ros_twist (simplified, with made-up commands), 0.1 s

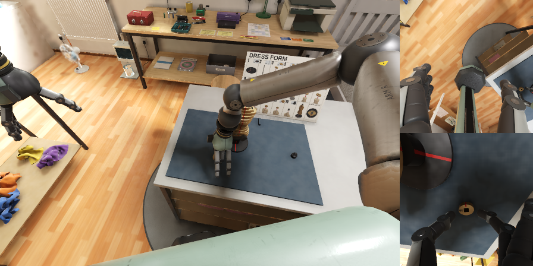R 458 -155 43, 0 10 -99, -100 3 0, 41, tips 0 -30 145, 23 102 129, 0 28 147, -23 102 130. L 496 344 331, 1 1 -100, 40 -91 0, 126, tips 0 76 145, 23 -74 147, 0 -74 147, -23 -74 147. Base. Camera 98 -13 679, 60 -11 -79, -19 -98 0

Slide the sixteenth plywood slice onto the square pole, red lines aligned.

right_twist: {linear: {x: 0.001, y: 0.000, z: -0.050}, angular: {x: 0.00, y: 0.00, z: 0.00}}
right_gripper: {position: 0.031}
right_thumb: {thumb_x: 0.000, thumb_y: 0.023, thumb_z: 0.000}
right_index: {index_x: 0.000, index_y: 0.000, index_z: 0.000}
right_middle: {middle_x: 0.000, middle_y: -0.029, middle_z: 0.000}
right_ring: {ring_x: 0.000, ring_y: 0.000, ring_z: 0.000}
left_twist: {linear: {x: 0.000, y: 0.000, z: 0.000}, angular: {x: 0.00, y: 0.00, z: 0.00}}
left_gripper: {position: 0.126}
left_thumb: {thumb_x: 0.000, thumb_y: 0.000, thumb_z: 0.000}
left_index: {index_x: 0.000, index_y: 0.000, index_z: 0.000}
left_middle: {middle_x: 0.000, middle_y: 0.000, middle_z: 0.000}
left_ring: {ring_x: 0.000, ring_y: 0.000, ring_z: 0.000}
cmd_vel: {linear: {x: 0.000, y: 0.000}, angular: {z: 0.00}}
